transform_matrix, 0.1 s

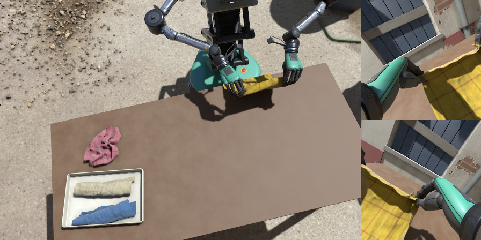R 632 -108 954, 51 29 -81, 82 12 56, 0, tips 17 40 125, 25 52 126, 9 50 127, -13 47 122, -27 49 109. L 621 107 947, 53 -24 -81, -83 4 -56, 0, tips 16 -46 125, 23 -54 127, 4 -49 126, -13 -47 122, -28 -48 110. Base. Camera 1280 -412 2154, -42 0 -91, 16 98 -7
right matrix: -0.261 0.816 0.515 0.632 0.950 0.123 0.287 -0.108 0.171 0.564 -0.808 0.954; gripper: 0.000; thumb: 0.017 0.040 0.125; index: 0.025 0.052 0.126; middle: 0.009 0.050 0.127; ring: -0.013 0.047 0.122; little: -0.027 0.049 0.109
left matrix: -0.168 -0.828 0.534 0.621 -0.970 0.044 -0.238 0.107 0.173 -0.558 -0.811 0.947; gripper: 0.000; thumb: 0.016 -0.046 0.125; index: 0.023 -0.054 0.127; middle: 0.004 -0.049 0.126; ring: -0.013 -0.047 0.122; little: -0.028 -0.048 0.110
base: 0.000 0.000 0.000

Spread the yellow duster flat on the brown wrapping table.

right matrix: -0.261 0.816 0.517 0.648 0.950 0.122 0.288 -0.107 0.172 0.566 -0.807 0.937; thumb: 0.018 0.072 0.110; index: 0.019 0.036 0.118; middle: 0.005 0.039 0.121; little: -0.028 0.049 0.109
left matrix: -0.167 -0.827 0.537 0.636 -0.971 0.042 -0.237 0.108 0.174 -0.561 -0.810 0.930; thumb: 0.016 -0.059 0.120; index: 0.020 -0.041 0.122; middle: 0.005 -0.045 0.124
